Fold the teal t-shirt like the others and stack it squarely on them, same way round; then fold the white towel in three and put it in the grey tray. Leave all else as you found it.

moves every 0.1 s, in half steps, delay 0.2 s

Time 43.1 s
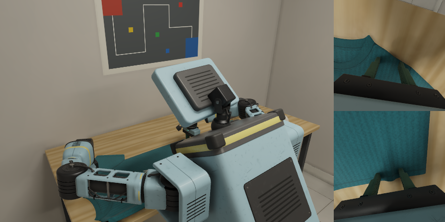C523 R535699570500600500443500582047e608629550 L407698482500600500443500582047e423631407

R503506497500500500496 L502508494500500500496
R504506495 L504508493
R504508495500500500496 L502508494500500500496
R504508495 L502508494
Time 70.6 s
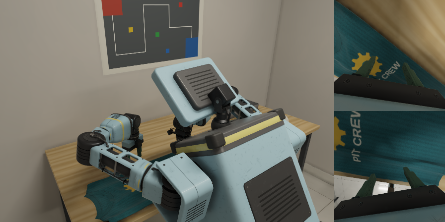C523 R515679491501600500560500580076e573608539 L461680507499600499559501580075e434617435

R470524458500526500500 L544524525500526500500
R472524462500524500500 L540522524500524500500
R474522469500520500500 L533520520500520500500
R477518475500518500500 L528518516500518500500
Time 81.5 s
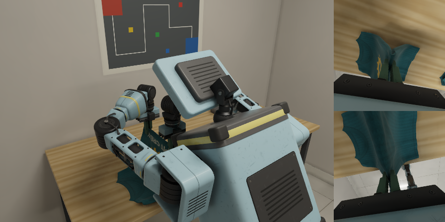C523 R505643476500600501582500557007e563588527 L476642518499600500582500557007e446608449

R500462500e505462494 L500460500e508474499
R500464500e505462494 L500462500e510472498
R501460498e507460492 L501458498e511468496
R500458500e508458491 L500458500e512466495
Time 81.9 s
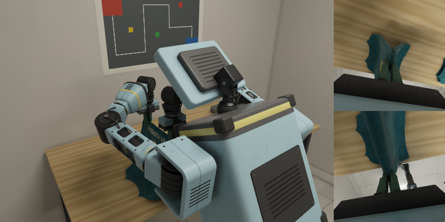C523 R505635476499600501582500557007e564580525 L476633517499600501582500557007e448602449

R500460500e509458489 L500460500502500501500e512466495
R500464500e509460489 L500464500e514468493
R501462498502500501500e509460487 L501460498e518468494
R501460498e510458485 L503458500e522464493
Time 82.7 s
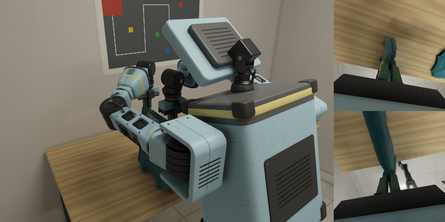C523 R505618476499600502582500557007e569561519 L476616517499600502582500557007e456586446

R499498502496500499500 L499504502498500499500e527498497
R499506502 L499510502e511510502
L499510502498500499500e499512504
hold
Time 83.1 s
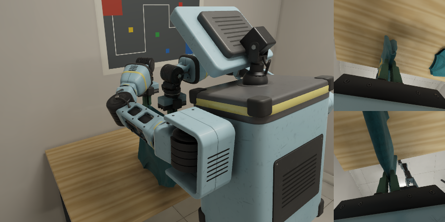C523 R505617476500600499582500557007e571559516 L476617517500600500582500557007e462586445

hold
hold
hold
hold
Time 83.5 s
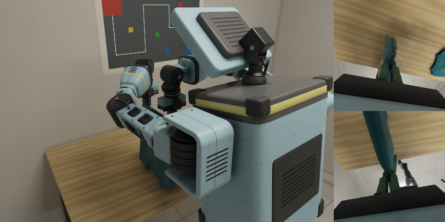C523 R505616476500600500582500557007e571559517 L476616518500600500582500557007e462586446

hold
hold
hold
hold
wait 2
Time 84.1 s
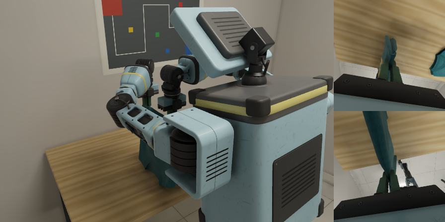C523 R505616476500600500582500557007e571559517 L476616518500600500582500557007e462586446

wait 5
R501498493 L499496492500498500500
R502496486500498500500 L497494482499496502500e483492486
R501494477500496500500 L495492475499496502500e476484479
R502492473499494502500 L493490468499494502500e472482474
R503492471499494502500 L494490464499494502500e472480471
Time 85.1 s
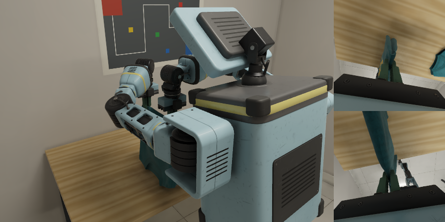C523 R505616473500600500581500558007e570558516 L476615514499600499581501559007e459584443

R503490471499494502500 L496492465499494502500e472478471
R503492471499494502500 L495492466499494502500e474476472
R503492471499494502500 L495492466497494500500e475474471
R502490473499492502500 L495488466499494502500e478472470
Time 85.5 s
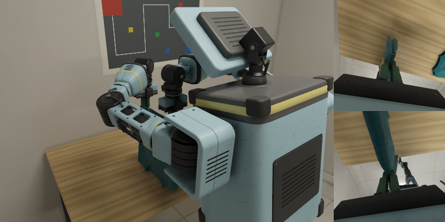C523 R506614468499600499579502562007e569557514 L475614507498600499578503562007e452580436

R502492473499492502500 L494490464499494502500e481472470
R503492471497494503500 L496490465499494502500e482470469
R502492473497494503500 L496490468499494502500e485470471
R503496479 L497494473497494500500e488478477
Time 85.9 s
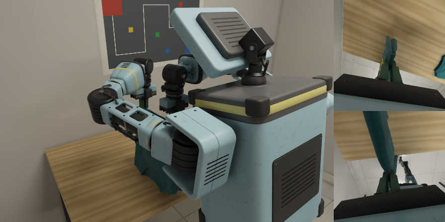C523 R506612462497600498575503566007e567556512 L473611500496600498575504566007e448573429

R503496484500496500500 L496494480e492482482
R502496491 L498498490500498500500
R500498497
L500498500
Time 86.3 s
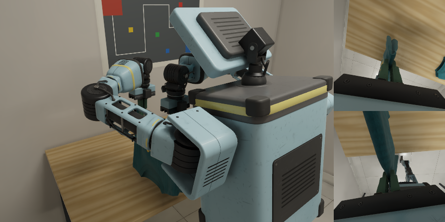C523 R507612457497600497573504568007e566555511 L473610494496600497573505568007e446569425

hold
hold
hold
hold
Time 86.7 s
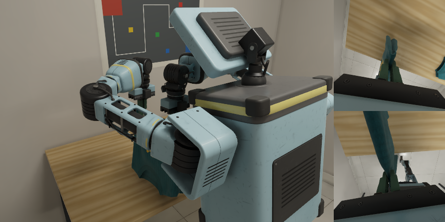C523 R507611457497600497573504568007e566555511 L472610494496600497573505568007e446569425

hold
hold
B500499500
B500497500
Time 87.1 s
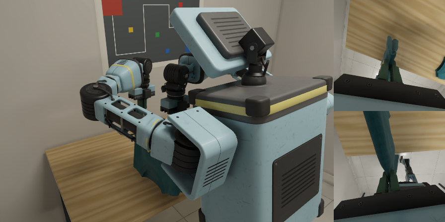C523 R507611457497600497573504568007e566555511 L472610494496600497573505568007e446569425

B501493500
B502490500
B502487500
B503483500
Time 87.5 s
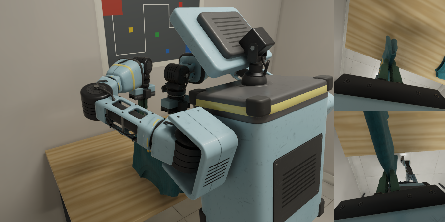C523 R509611459497600497573504568007e568555513 L474610496496600497573505568007e448569427

B504480500
B504478500
B504476500
B505473500
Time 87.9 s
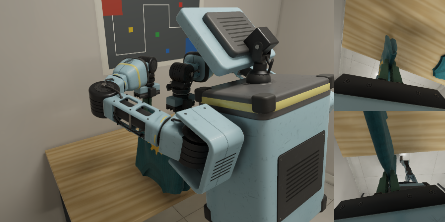C523 R515611465497600497573504568007e574555519 L480610502496600497573505568007e454569433

B505471500
B505469500
B506467500
B507465500
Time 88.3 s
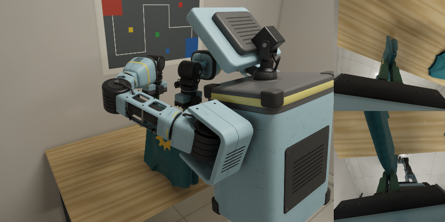C523 R523611473497600497573504568007e583555528 L488610510496600497573505568007e463569442

B507464500
B506463500
B506462500
B507462500
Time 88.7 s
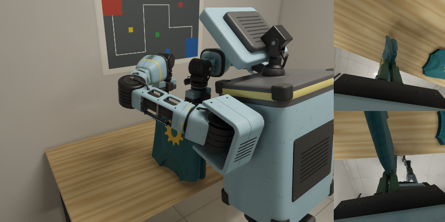C523 R534611485497600497573504568007e594555540 L500610522496600497573505568007e474569454

B507462500
B507462500
B507462500
B507463500
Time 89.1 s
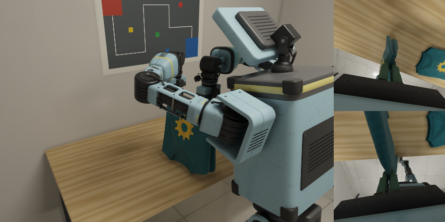C523 R548611498497600497573504568007e607555552 L513610535496600497573505568007e487569466

B506464500
B506465500
B506467500
B506469500
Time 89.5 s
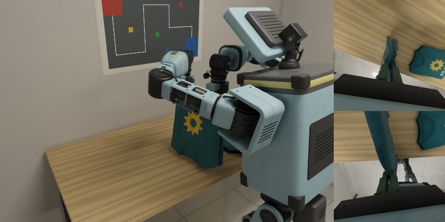C523 R558611509497600497573504568007e618555564 L524610546496600497573505568007e498569478

B505471500
B505473500
B504475500
B504478500
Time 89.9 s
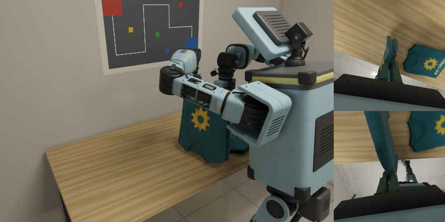C523 R568611519497600497573505568007e628555573 L533610556496600497573505568007e508569488

B504481500
B503484500
B502487500
B502490500
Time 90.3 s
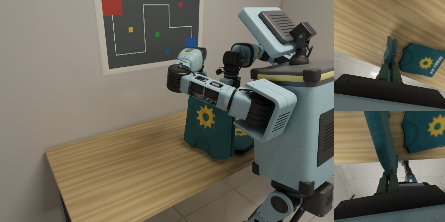C523 R575611525497600497573505568007e634555579 L540610562496600497573505568007e514569494

B501493500
B500496500
hold
hold
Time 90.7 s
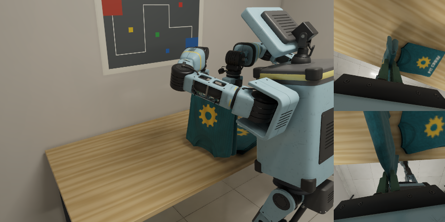C523 R578611528497600497573505568007e637555582 L543610565496600497573505568007e517569496

hold
hold
hold
hold
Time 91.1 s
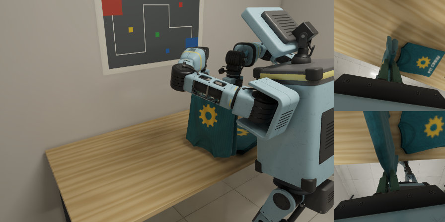C523 R577611528497600497573504568007e636555582 L543610565496600497573505568007e516569496

hold
hold
hold
hold
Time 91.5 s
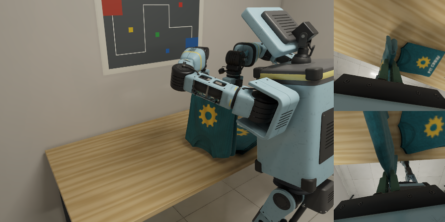C523 R578611528497600497573504568007e637555582 L543610565496600497573505568007e517569496

hold
hold
hold
hold
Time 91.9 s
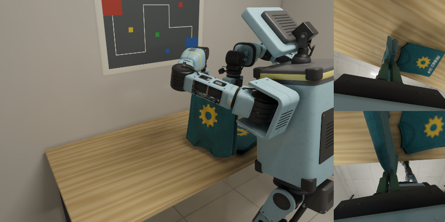C523 R578611528497600497573504568007e636555582 L543610565496600497573505568007e517569496

hold
hold
hold
hold
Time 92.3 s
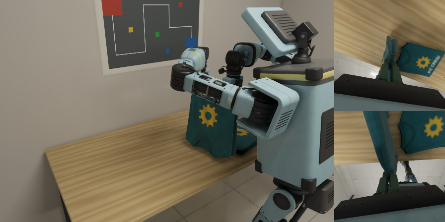C523 R578611528497600497573504568007e636555582 L543610565496600497573505568007e517569496

R505504507499500502500 L505504507499500502500
R511508512497500503500 L511508512497500503500
R517512520496498505500 L517514520496500505500
R522514524495498506500 L522516524496500505500
R526518528493500505500 L525518526493500505500
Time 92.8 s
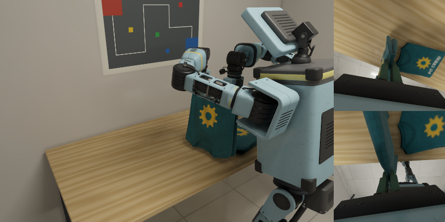C523 R580613531495600496573507568007e640556585 L545612568494600495573508568007e519570500

R528520529493500505500 L526520528495500506500
R529520530495498506500 L528522529495498506500
R531520529495498506500 L529522530495498506500
R529522528495500506500 L531522529496500505500
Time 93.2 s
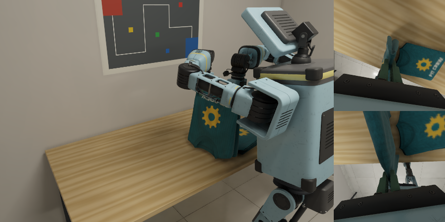C523 R586617537490599491572513568007e649561593 L551617574490599491572514568007e526571508

R531522529496500505500 L531522529497500503500
R532522527496500505500 L531520529496500505500
R532522527496500502500 L532522527496500505500e541502532
R532522527496500502500 L532522527497500503500
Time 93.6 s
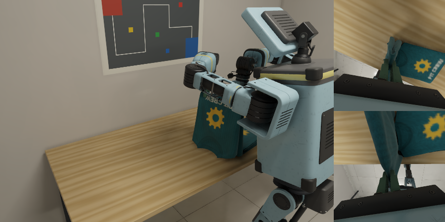C523 R593623544486598487572519567007e659566600 L559622581487598487572519567007e534574517

R530522526496500505500 L529522528499500504500
R529522528 L529524528499500504500
R529524528497498503500 L530524526497500503500
R530526526 L530524526497500503500
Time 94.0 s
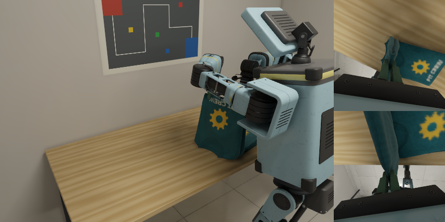C523 R600628551484598485571522567007e670570604 L565627587484598485571522567007e543576523

R530526526497500503500 L529526528497500503500
R527524523497500503500 L526524525497500503500
R523520522497500503500 L523520522
R518516516e533508502 L520516517500500503500
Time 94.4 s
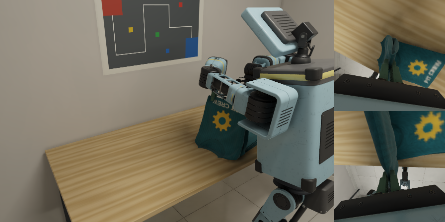C523 R606634556482597483571525566007e680576607 L572633593482597483571525566007e554579529

R512512510499500502500e523504501 L514512512
R505506507499500502500e513502500 L506506505499500502500
hold
R500498500
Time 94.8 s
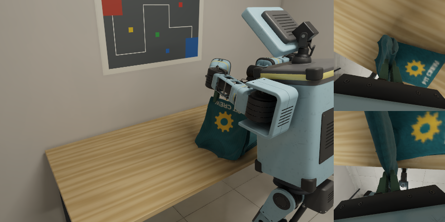C523 R608636558481597482571526566007e685577607 L574635595481597482570526566007e560581531

L500498500
hold
hold
hold
